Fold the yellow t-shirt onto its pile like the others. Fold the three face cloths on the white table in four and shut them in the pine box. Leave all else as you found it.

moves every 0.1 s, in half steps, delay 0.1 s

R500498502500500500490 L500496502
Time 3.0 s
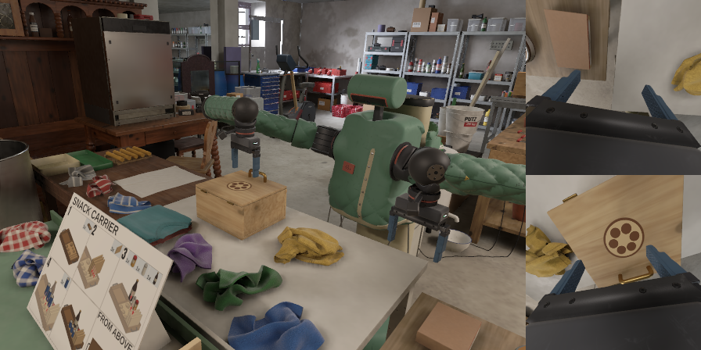C520 R487606542500600500437500578110e448570661 L596619438500600500437500578110e720584438

R508498478500498500500
R519500442500496500500
R526502415500496500500
R528504411498496500500e504494400
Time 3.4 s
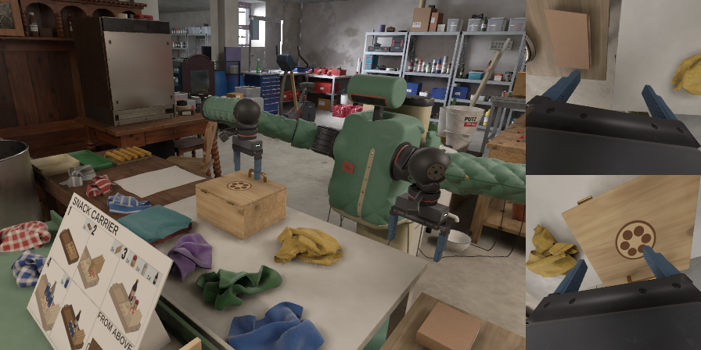C520 R490607533500600501436500577100e448569653 L596618438500600500437500578110e721584438

R528504411498494500500e508492402
R526502413498494500500e512494400
R526502413498494500500
R526502413498494500500
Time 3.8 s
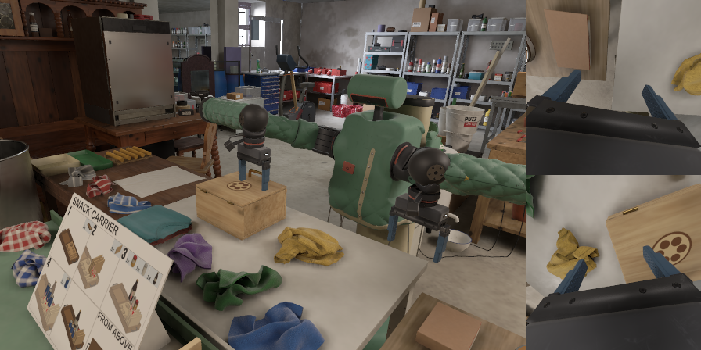C520 R496608513500600500433500574100e450567633 L596618438500600500437500578110e720584438

R526506413
R524510413500496502500e524502405
R522518414500494502500e526506407
R518528418498496500500e524520413
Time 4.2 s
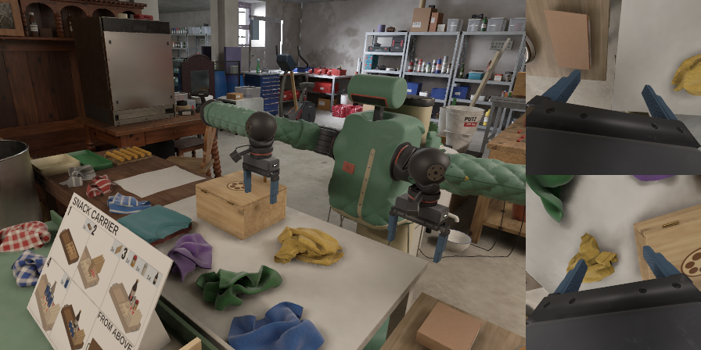C520 R501610493500600501430499571100e454566612 L596619438500600500437500578110e720584438

R514534418498496500500e526526413
R512536420e528526417 L500496504
R512534420498496500500e532526415
R514536418498496500500
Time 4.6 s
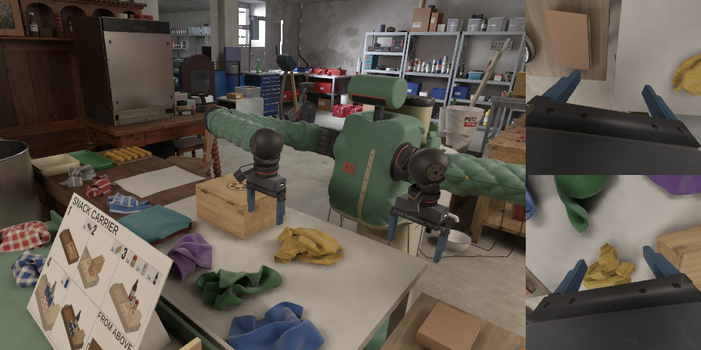C520 R505618474500600501428500570100e460570595 L596619438500600500437500578110e720584438

R512542424
R509552432498498502500
R503564442
R497576452
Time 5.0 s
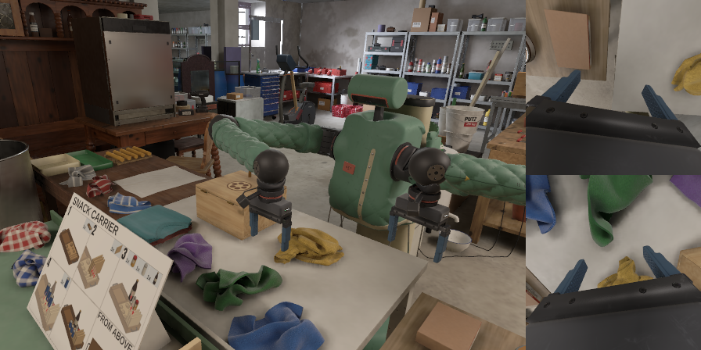C520 R507629457500600501427500568100e467575580 L596618438500600500437500578110e720584438

R495574470
R498570486
R500562498
R500560502
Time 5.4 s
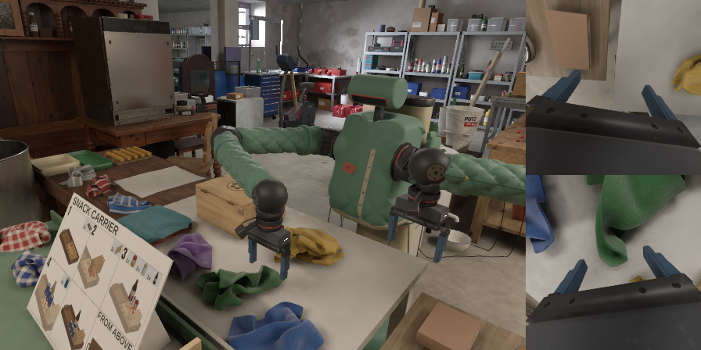C520 R507646451500600500427500568100e469585573 L596619438500600500437500578110e720584438

R500542504
R500516502e506514490
Re508504488
hold
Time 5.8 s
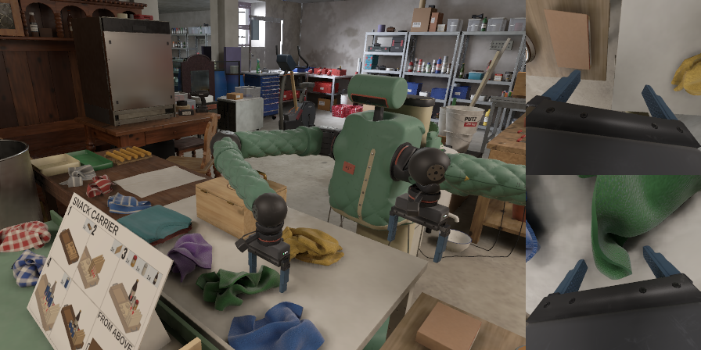C520 R507654451500600500427500568100e469589572 L596618438500600500437500578110e720584438

hold
hold
R500496504
R500494506
hold
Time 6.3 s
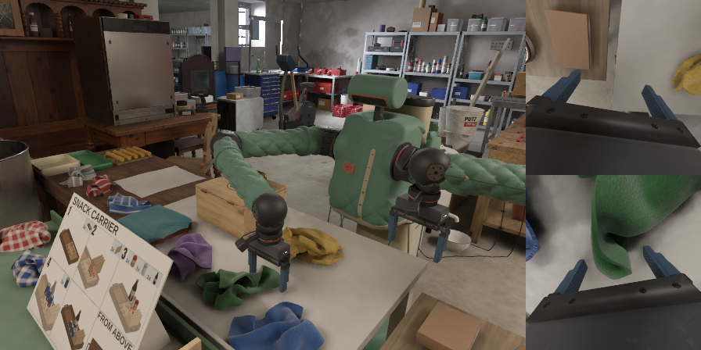C520 R507653451500600500427500568100e469589572 L596619438500600500437500578110e720584438

hold
hold
R500496502500500500460
R500496502500500500460
R500496504500500500460
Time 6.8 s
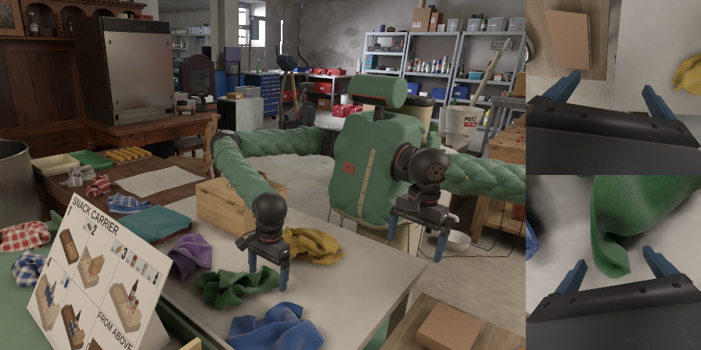C520 R507653452500600500427500568092e469589573 L596619438500600500437500578110e720584438

R500496504500500500460
R500496502500500500460
R500498502500500500490
R500498502500500500460
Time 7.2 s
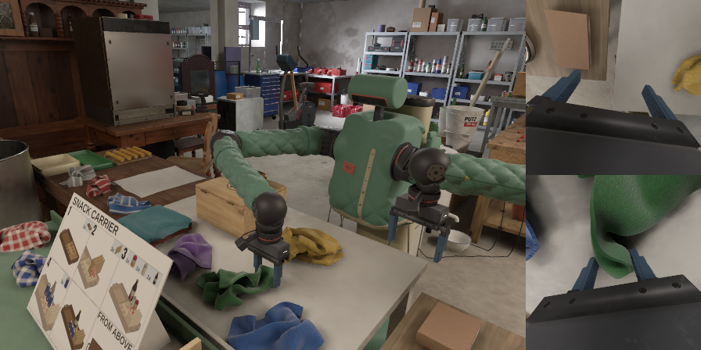C520 R506653452500600500427500568046e469589573 L596618438500600500437500578110e720584438

R500496504500500500490
R502496504498500500490
R502496502498500500490
R500498502500500500490
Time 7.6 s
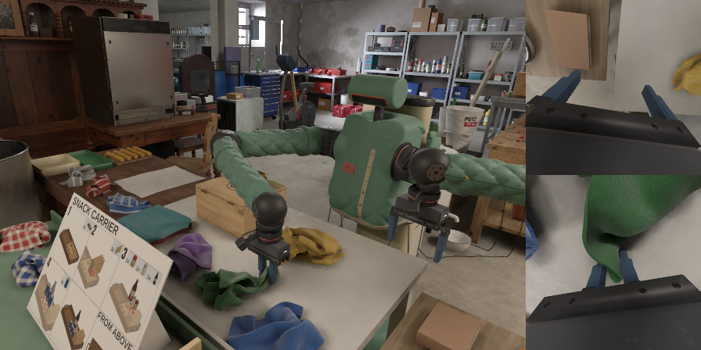C520 R507653452500600500427500568025e469589573 L596619438500600500437500578110e720584438

R500498502500500500490
R500496502500500500491
R500496502500500500491
R500496504500500500495
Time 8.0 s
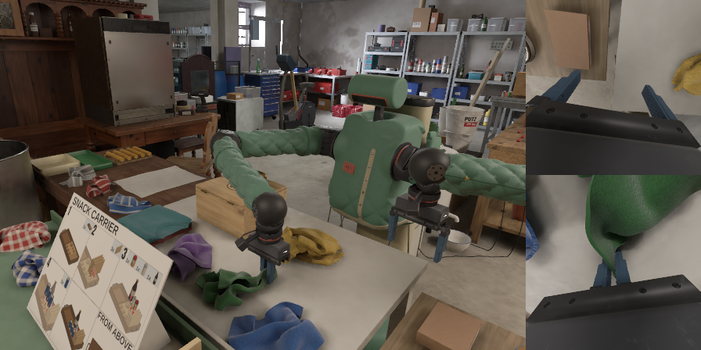C520 R507653452500600500427500568009e469589573 L596619438500600500437500578110e720584438

R500496504500500500495
R500496502
hold
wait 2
R484492490
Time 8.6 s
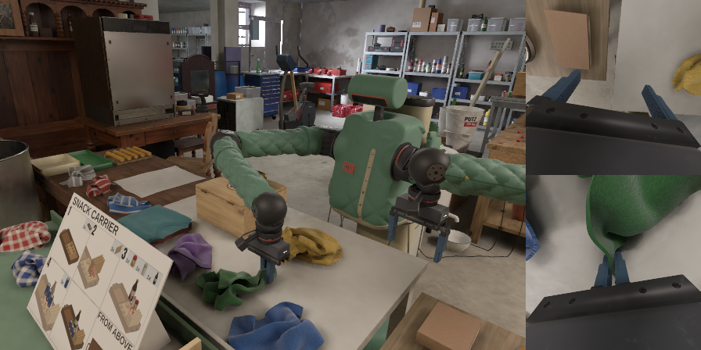C520 R506653452500600500427500568007e469589573 L596619438500600500437500578110e720584438

R465486475
R459486469
R459492469
R459496469
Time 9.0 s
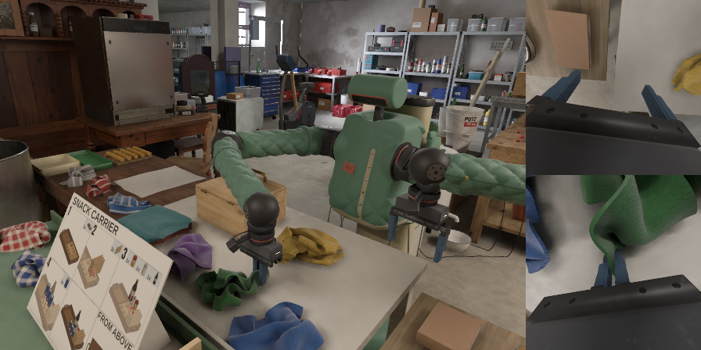C520 R500651447500600500427500568007e471589570 L596618438500600500437500578110e720584438

R459500469
R459502469
R461502473
R478500484
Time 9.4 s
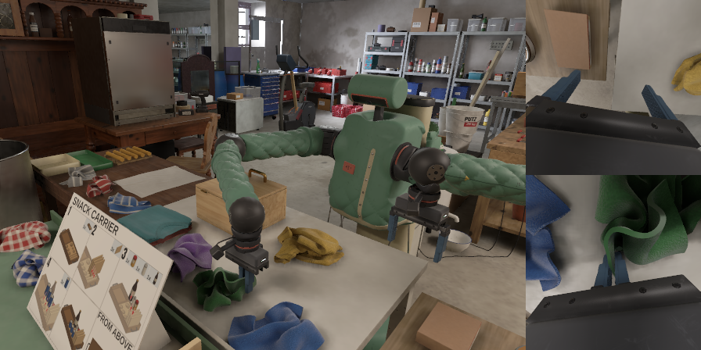C520 R491652439500600500427500568007e474591565 L596618438500600500437500578110e720584438

R494498496
hold
hold
hold
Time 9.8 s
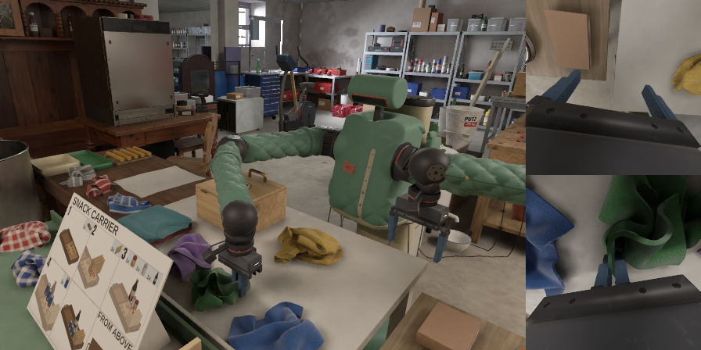C520 R488652437500600500427500568007e475591564 L596618438500600500437500578110e720584438

R500498502500500500540
R500498502500500500540
R500496504500500500540
R500496504500500500540
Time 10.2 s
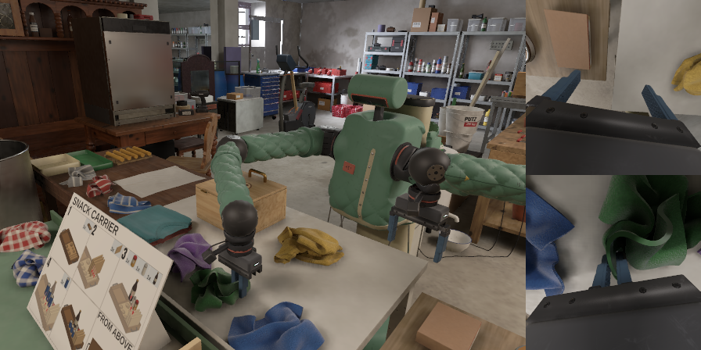C520 R488652437500600500427500568022e476591563 L596619438500600500437500578110e720584438

R500496502498500500528
hold
R500496504500500500500
hold
R502496502
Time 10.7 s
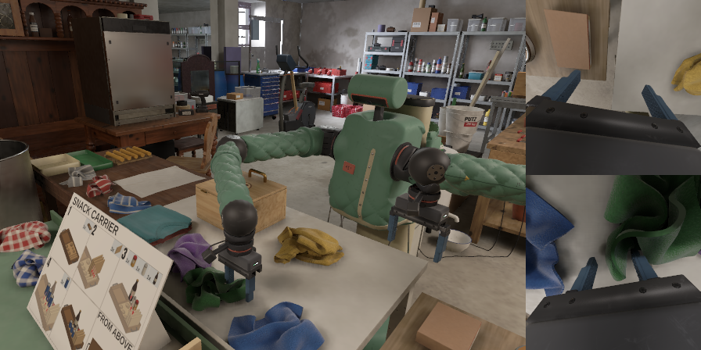C520 R488652437500600500427500568060e475591564 L596618438500600500437500578110e720584438

hold
hold
hold
R500466502
R500434502
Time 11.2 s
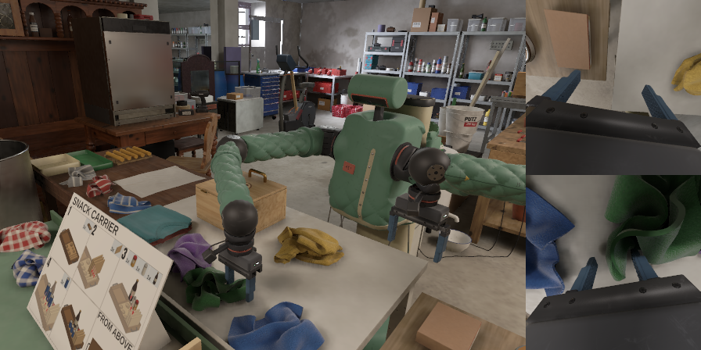C520 R488652437500600500427500568060e475591564 L596618438500600500437500578110e720584438

R500420504
R504426508
R517444526
R531460545
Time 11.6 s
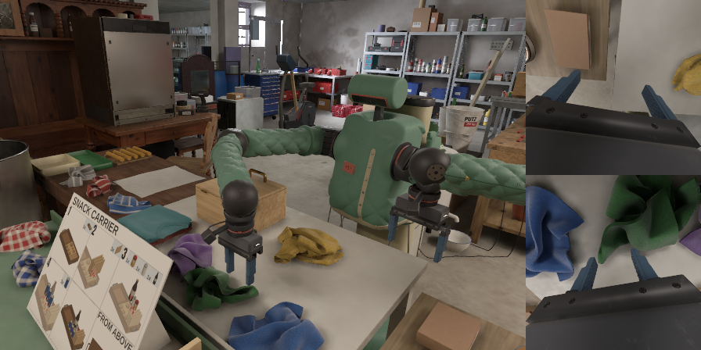C520 R489638437500600500427500568060e476584564 L596618438500600500437500578110e720584438

R537466555e483480528
R537470553
R523480534
R508492514
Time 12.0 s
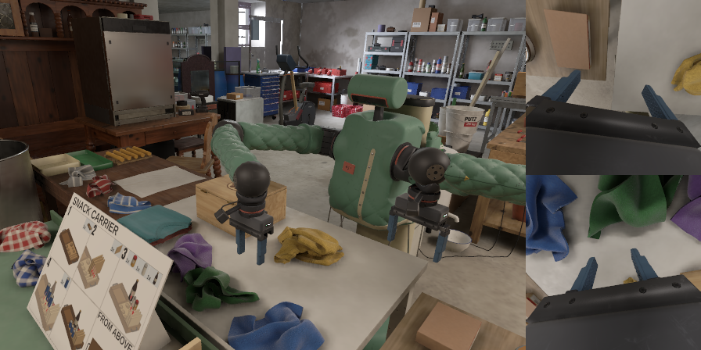C520 R496630447500600499427500568060e471578572 L596618438500600500437500578110e720584438

R502498502
hold
hold
hold
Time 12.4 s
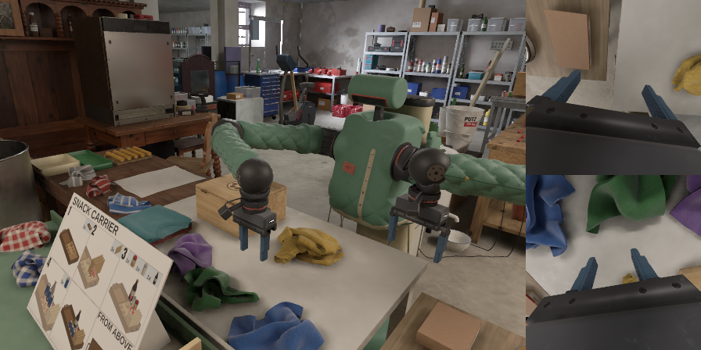C520 R497630448500600500427500568060e471578573 L596619438500600500437500578110e720584438

hold
R502496504
hold
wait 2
R512498520500500500516 L481504534500496500460
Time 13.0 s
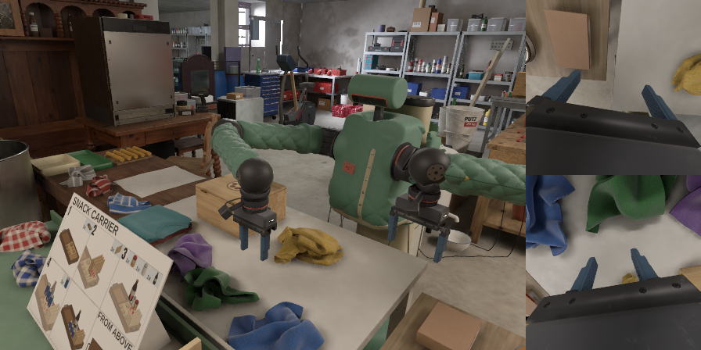C520 R497630449500600500427500568060e470578573 L596619438500600500437500578110e720584438

R523498536 L461512563500492500460
R525498542 L453514575498490500460
R527500539 L453514575500490500460e446456483
R527500537 L455514571502492500460e444452485
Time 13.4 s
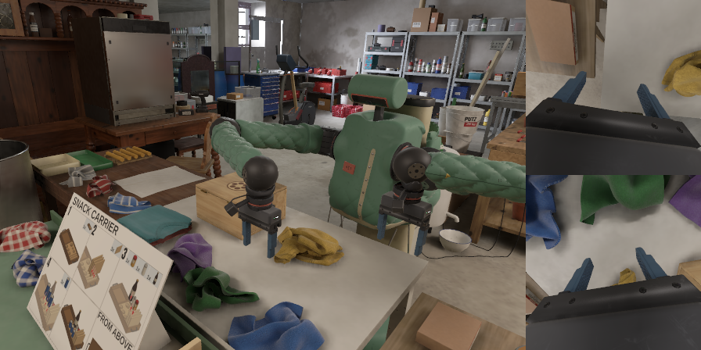C520 R501630455500600500427500568076e468577577 L589621449500600499433501574081e713578436

R527500537 L457514571500492502474e440454487
R529500539 L455514571500490502500e434454487
R529500541 L455514573500492500500
R529506543 L457524569500494500500
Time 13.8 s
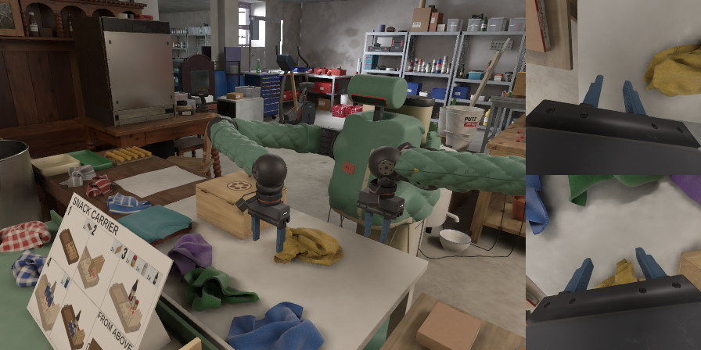C520 R507631462500600500427500568076e465577582 L579625464500600500428500569036e701567433

R533516547 L459536565
R537520549 L461544563502500502500e422474490
R533518545 L465538557e426478491
R523510530 L479522538
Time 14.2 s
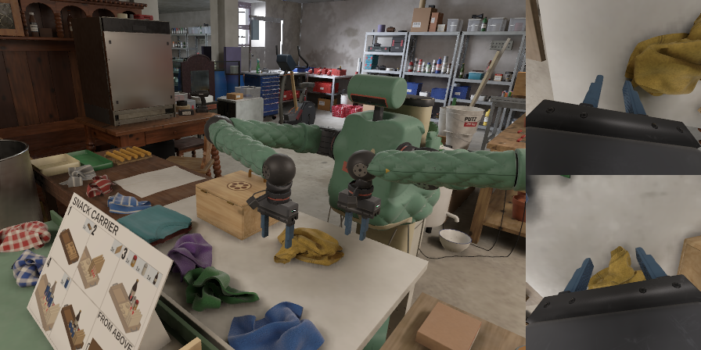C520 R514634472500600500427500568076e462578588 L570633478500600500426500567036e685559431

hold
R504496502 L500498502
R502496502
hold
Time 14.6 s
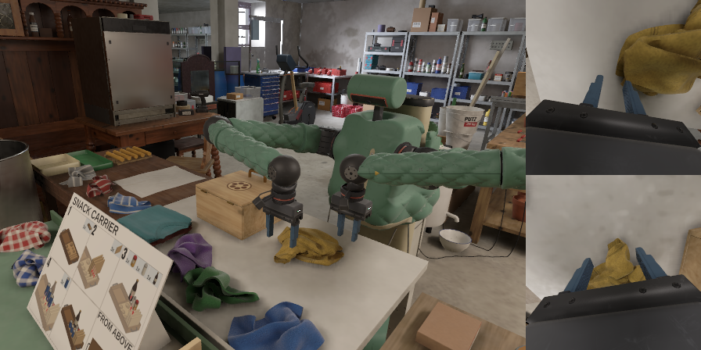C520 R517636475500600500427500568076e461578589 L567636482500600500426500568036e679558430

hold
R498498504 L500494504
R498498502 L500492504
L500494504
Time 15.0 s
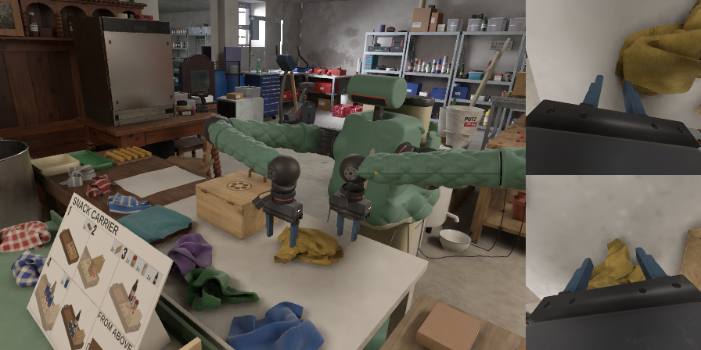C520 R516636476500600500427500568076e461578589 L567636483500600500426500568036e679558430

hold
hold
R502522506 L498522506500500500495
R504546508 L496546508
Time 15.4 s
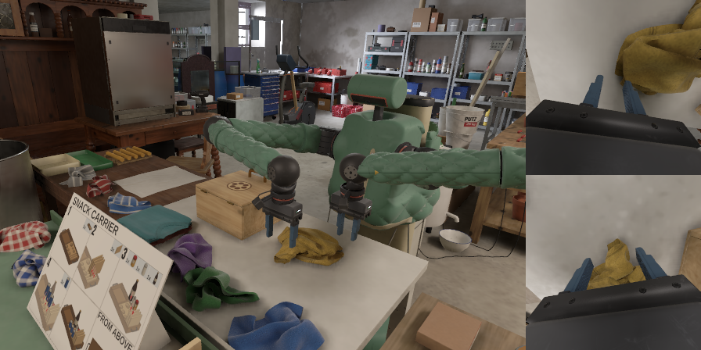C520 R516636476500600500427500568076e461578589 L567636483499600500426500568036e679557430

R504554508e498530494 L496554506
R504548506 L498548506
R504540506 L500540506
R504530504 L498530506
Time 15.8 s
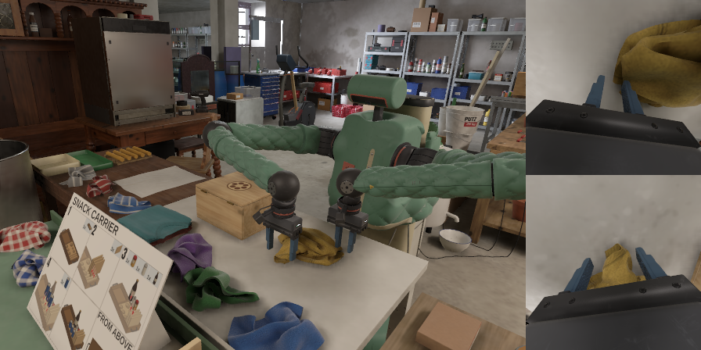C520 R517649477500600500427500568076e460583589 L566648484500600500426500568031e675561428

R502526504 L500528506e484534488
R500524504 L500526504e486538488
R500516502 L500516502e490524492
hold
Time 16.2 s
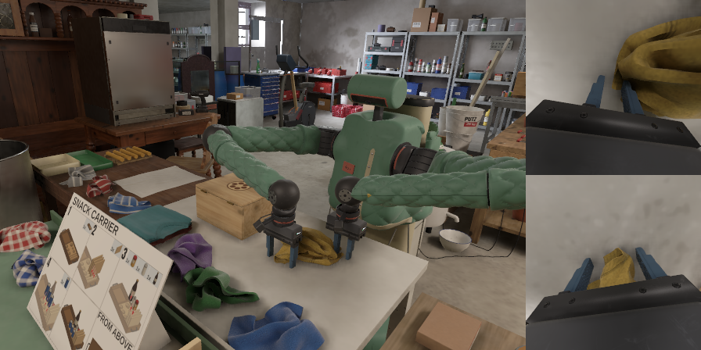C520 R518654477500600500427500568076e459587589 L566653484499600500426499568031e673567426

hold
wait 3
R502496502
hold
hold
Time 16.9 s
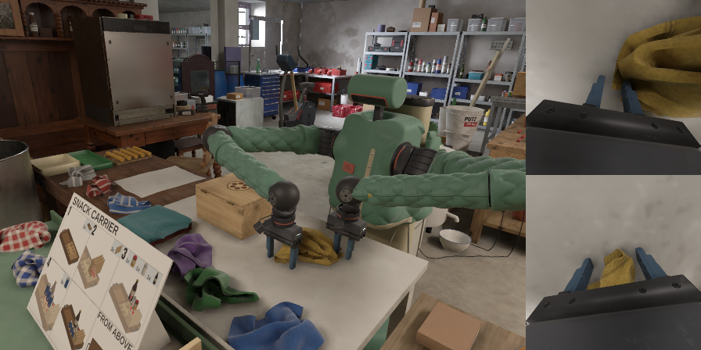C520 R518655477500600500427500568076e460587588 L566653484499600501426498568031e674567426

hold
R500496502500500500497 L500506502498500498497
hold
hold
R500498502500500500497 L502506502498500496497
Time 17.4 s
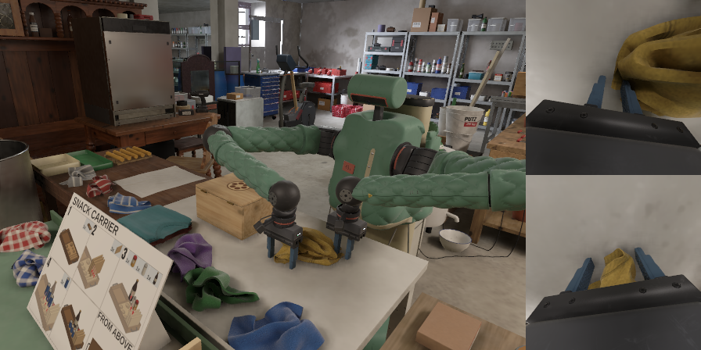C520 R518655477500600500427500568073e460587588 L565654484498600501427498568028e673567426

hold
R500496502498500500497 L502506500498500498497
hold
R502496502500500500497 L504506502498500498497
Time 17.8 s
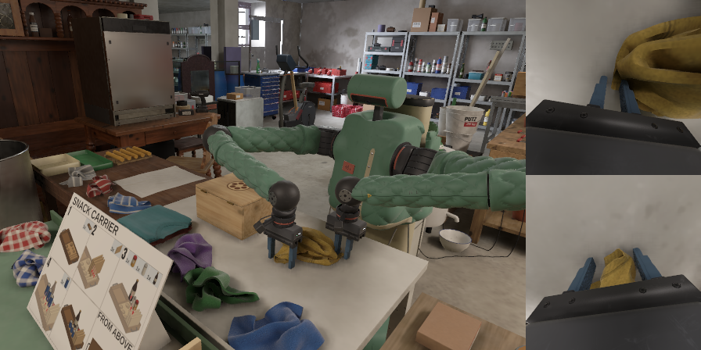C520 R518655477500600500427500568067e460587588 L565654484499600501427499568023e673567426

L502506502
R500498502500500500497 L502504502498500498497
hold
R500498504500500500497 L502504502500500496497
